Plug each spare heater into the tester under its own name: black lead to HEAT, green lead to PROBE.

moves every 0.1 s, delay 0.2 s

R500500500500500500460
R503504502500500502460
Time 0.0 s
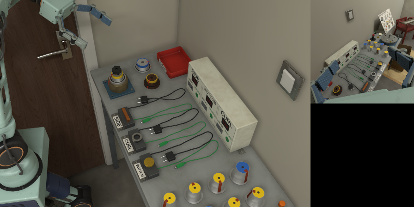C549 R457665462582538458459488409138e401619406

R509511505500500506460
R518523510501499514460
R526535515502498523460
R531542518504497530460
R533545519505496534460
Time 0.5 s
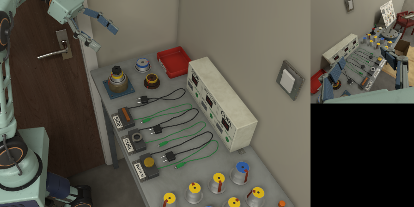C549 R462673465576551459462483409098e405620408

R531545518506494536466
R530545518507493537500
R529545517508492537500
R528547517509492537500
R526549516510492535500e565549507
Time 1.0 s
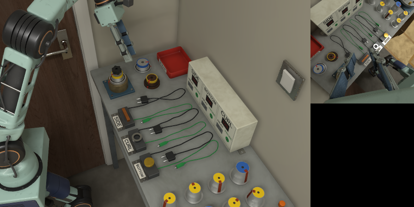C549 R479697475530591471486474404042e426627412

R524550515511491532500e562558508
R522552513511491528500e551561510
R518555512510492524500
R512555510508493515500
R507553507504495506500
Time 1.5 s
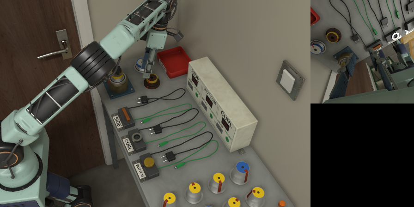C549 R493724483474596489514493401042e459655417

R502541503502497500500
R499528501
R499513499
hold
R500500500
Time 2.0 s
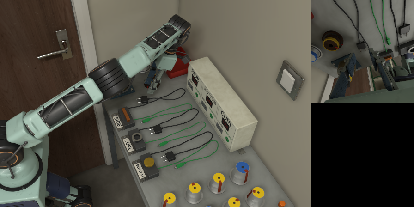C549 R495746485465593493521500402042e468672420

R500500500
hold
R499505500
R496511500
R494519500499499500500
R494525500499498500500
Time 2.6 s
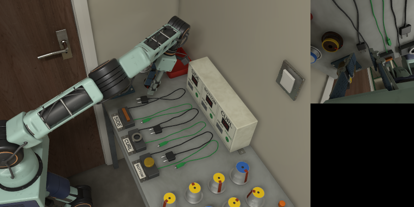C549 R495748485466594493520500402042e468672419

R494526500
R495522500
R496516499501500500500
R498511499
R500505500
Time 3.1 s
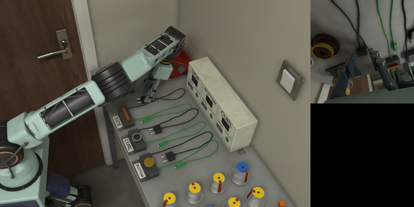C549 R492760485466594491522499403042e469675419

hold
hold
R500500500500500500460
R500500500500500500460
R500500500500500500460
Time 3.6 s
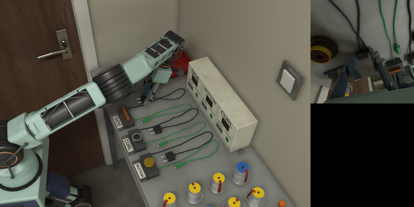C549 R491763485465594492522500403042e470676419

hold
R500500500
hold
hold
R501495500
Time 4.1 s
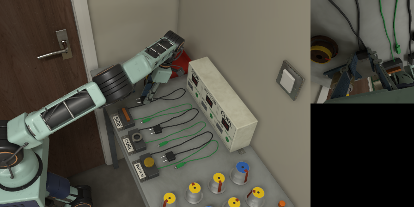C549 R491763485465594492522500403032e470676419

R503486501
R507478502497511497500
R511474502493527491500
R513476500491540488500
R513482500491546487500e487470493
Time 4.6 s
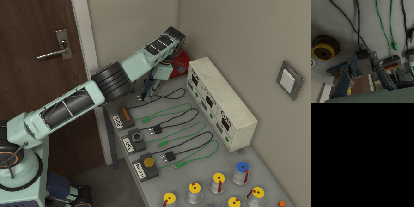C549 R493757486467594493516498401031e469674419

R514489500492548487500e486473494
R513493500495549487500
R513495500497551488500
R514496500499551489500
R514498501501550490500
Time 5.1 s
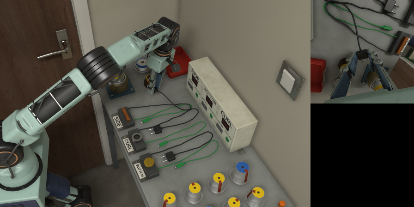C549 R500749486487599499435490424031e461658417

R514499501504551490500
R515501501506551490500
R516502501508550491500
R517504502511550492500
R519505503513550493500
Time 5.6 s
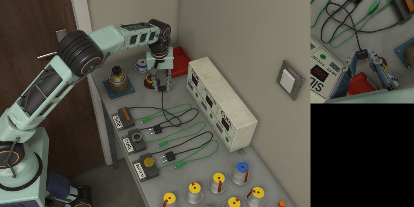C549 R508748486509599506401508511032e451646418

R521506505514546494500
R523508506514542495500
R521508506511530496500
R517507506506516498500
R510504504502506499500
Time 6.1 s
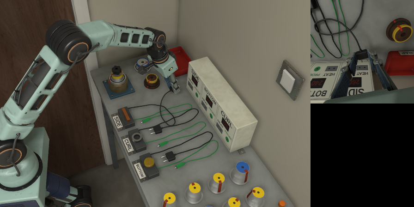C549 R519751488530595512448505585032e444643425

hold
R500500500
hold
hold
R501500500501500500500
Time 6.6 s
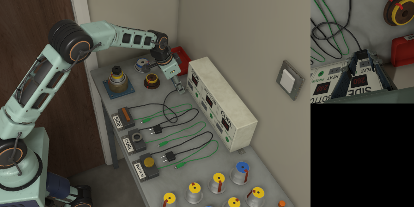C549 R524753490534593513461501592032e445646428

R503499501502501500500
R504499502
R504500503
R505501503
R507500503
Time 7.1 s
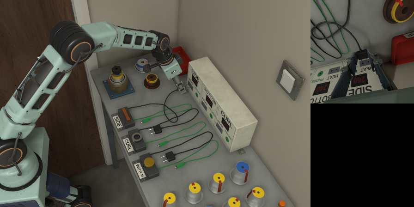C549 R525753490534593514462500592032e445646428

R508499503
R509499504
R511499505
R511499505501500498500
R514499506502500497500
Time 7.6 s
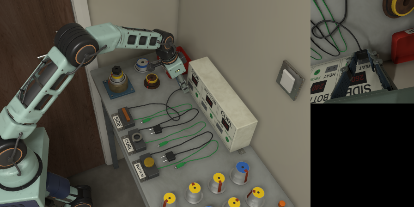C549 R528753492533594513462500592032e448649429

R513499505502500497500
R517498507502500496500
R520498508
R519498508
hold
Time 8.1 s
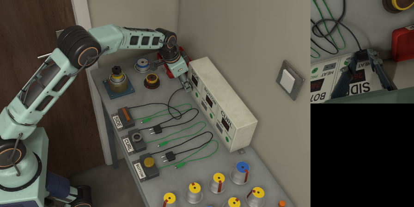C549 R531753493533593513462500593032e450652430

hold
R511500504502500497500
R505501502502500498500
R501501500501500499500
R499501499500500500500
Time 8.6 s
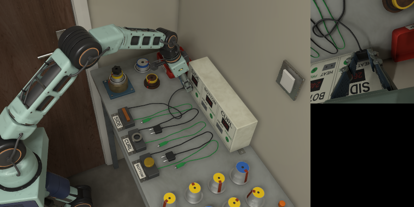C549 R531753493533593514462500592031e450653430

R498501499
hold
hold
R498501499500500501510
R498501499500500501509
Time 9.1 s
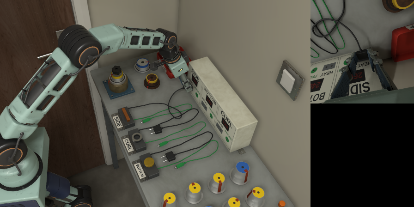C549 R531753493533593514462500592031e449651430

R499500499
hold
hold
hold
R495493497
R488485493500502501500
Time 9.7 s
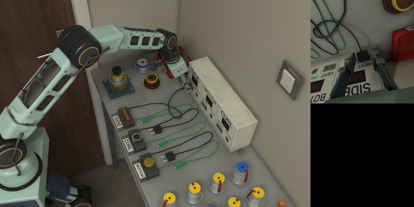C549 R530753493533593514462500592041e449651429

R479479486503514505500
R474478481506529510500e484479488
R473482478507540513500
R475489478506547515500
R478494480504550516500
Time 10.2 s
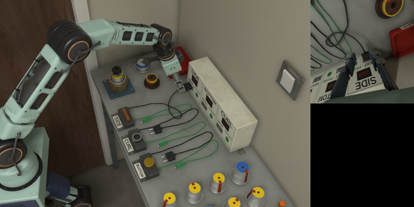C549 R522745487529595512483493598041e443643425

R480496481503551515500
R481499480501552513500
R481501481498551512500
R483502483496551511500
R484503483494552510500
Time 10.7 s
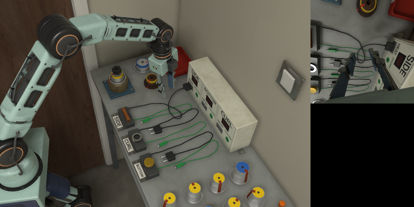C549 R510742476509600503571492570041e438640426

R484505483492552508500
R485506483490551507500
R485508483488552506500
R487509485487550505500
R488512487486546504500
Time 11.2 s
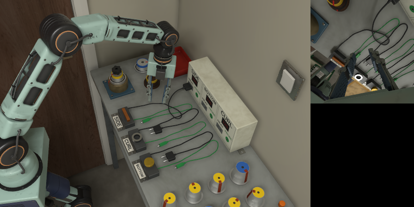C549 R501744466489599492597510479041e438643432

R490514489486541503500
R493513492489528502500
R496510496493515501500e501511511
R498505499497506501500e499507509
hold
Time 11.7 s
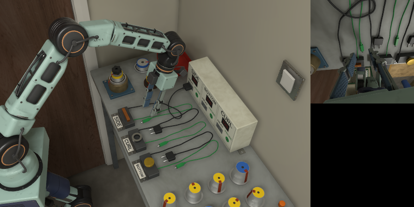C549 R495750460472595485553502415041e441650438

R500500499
hold
R500501500500500499483
R498506500
R496511499e497504506
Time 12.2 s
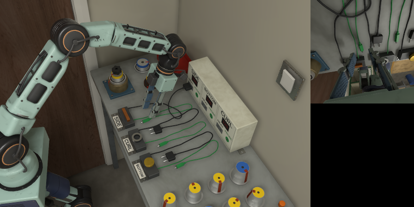C549 R495751460470594484548500412041e441652441

R496517499e496507510
R496520499e498507509
R497519498
R498517498
R498512499
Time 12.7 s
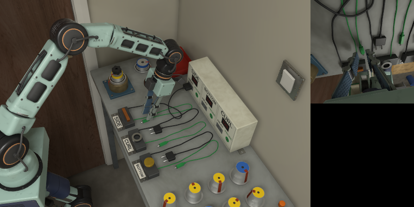C549 R493758459471594484548500412024e439654444

R499506500
hold
R500503500500501500500
hold
hold
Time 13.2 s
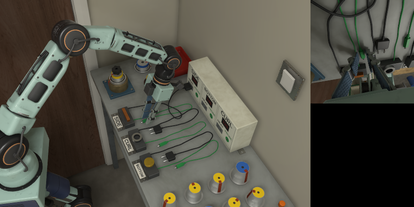C549 R492763459471594484548500412023e440656445

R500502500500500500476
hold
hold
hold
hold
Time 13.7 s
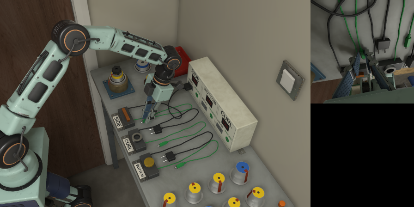C549 R492763459471594485548501412013e440656445

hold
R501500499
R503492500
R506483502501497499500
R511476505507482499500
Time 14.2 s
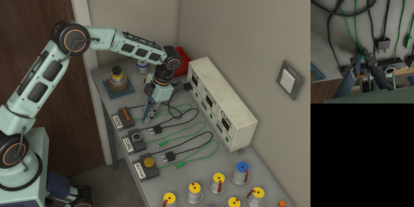C549 R492763459471594485548500412012e440656445

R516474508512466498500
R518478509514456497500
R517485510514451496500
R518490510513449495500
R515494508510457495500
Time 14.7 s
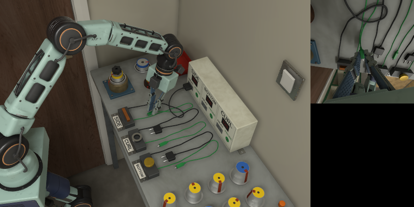C549 R499752462480597488581509442010e439649439

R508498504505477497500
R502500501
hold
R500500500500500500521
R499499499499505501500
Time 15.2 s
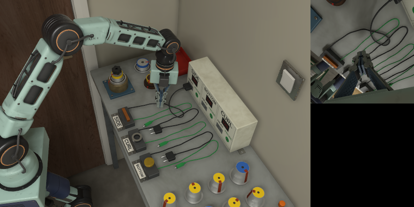C549 R505749465492600494600508499000e438645434

R497498497497512502500
R493499493493524503500
R487502487489538504500
R485505483486544503500
R485506484485543502500
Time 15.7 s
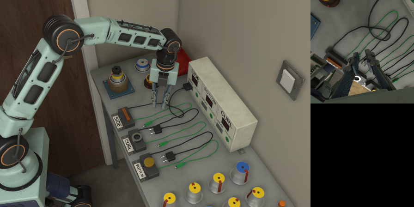C549 R503748463488599491597510479021e438646435

R488506488487534502500
R493505493491523501500
R497503497495512501500
R499501499
hold
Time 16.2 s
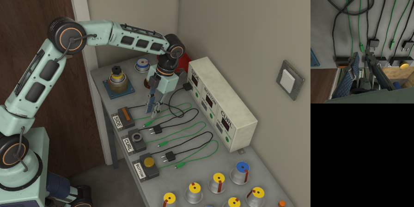C549 R496751456474595481562501421021e439651441

hold
R500501500
R499506500
R497511499500499500500
R496516499
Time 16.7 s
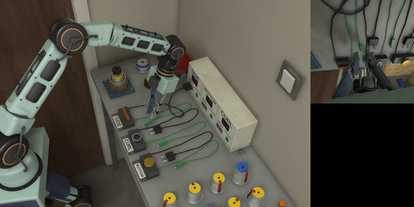C549 R496752456473594481559500419021e439652442

R496519498500499499500
R497519498
R498515498
R499511498
R500506499
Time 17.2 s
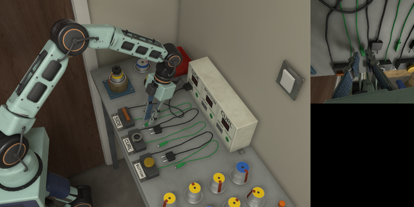C549 R494761455474594480560500420021e440654444

R500502500
hold
hold
R500501500500500500479
hold
hold
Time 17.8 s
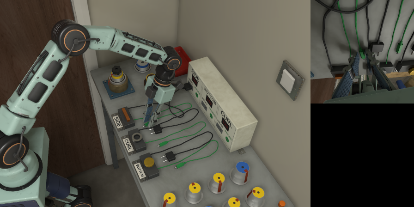C549 R494763455474595480560500420021e440655444

hold
hold
hold
R501495501
R504485502
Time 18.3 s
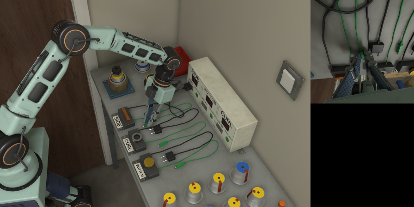C549 R494763455474595480560500420012e440655444

R509477506504489500500
R514473509510470500500
R517476512514455499500
R519481513516448498500
R520488513514445497500
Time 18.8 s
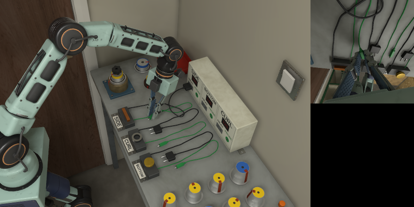C549 R499753458480596483581506442012e439651441

R520493514512444495500
R520496514510443494500
R520497514507443493500
R521499514505443491500
R522501515503443489500
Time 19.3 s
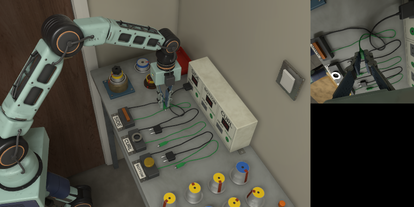C549 R510748465501600495590502543012e439644432

R523503515500444488500
R525505515498444487500
R526507516496446486500
R528508515494452486500
R525508514495464489500
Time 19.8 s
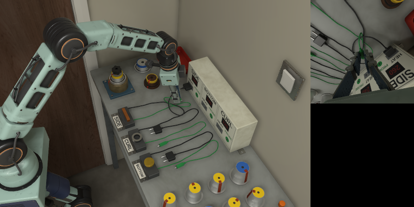C549 R522749473522597507505492600012e442642425

R520507510497481494500
R513504505499493497500
hold
R501500501
R500500500
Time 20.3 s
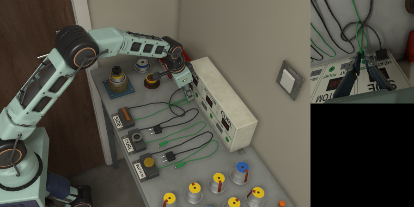C549 R533753479530594512461501592012e449647424

hold
hold
R502500501501500500500
R504501502
R506501502
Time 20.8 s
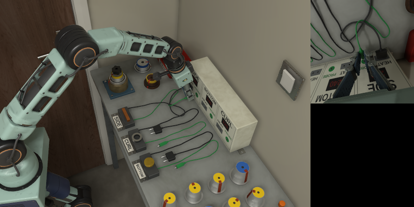C549 R533753479531594513461500592012e449647424

R506501503
R508500504
R510500504501500499500
R513499505501500497500
R514499506
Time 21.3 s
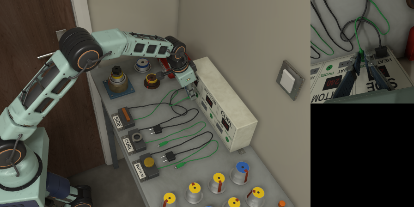C549 R536753480530595513461500592012e451650425

R514499506502500497500
hold
hold
R506500503
R503501502501500498500
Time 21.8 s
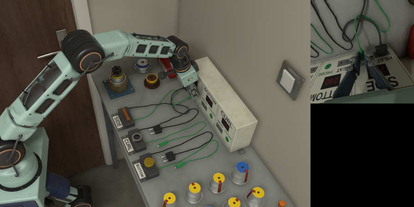C549 R537753481530595513461500592012e453652425

R501501501500500499500
R499501500500500500500
hold
hold
R499501500500500501511
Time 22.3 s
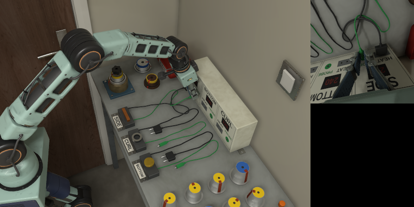C549 R537753481531594513461500592012e452651425

hold
hold
hold
hold
hold
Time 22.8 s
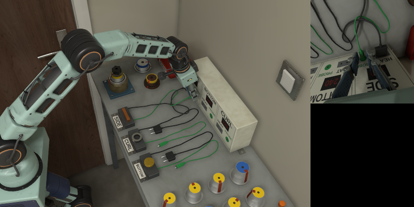C549 R537754481530595513460500592023e452651425

R495492497
R488484493501503500500
R480478486503517505500
R476478480506532511500
R477483478507543514500
R479488479506550515500
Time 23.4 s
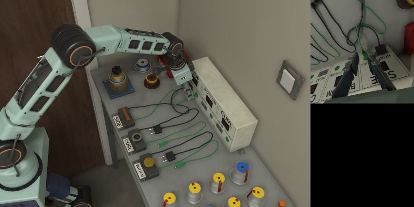C549 R531747476527595512477495597023e447645423

R481493481504553516500
R483496481503554515500
R485498481500554513500
R485500482498554513500
R486502483496554512500
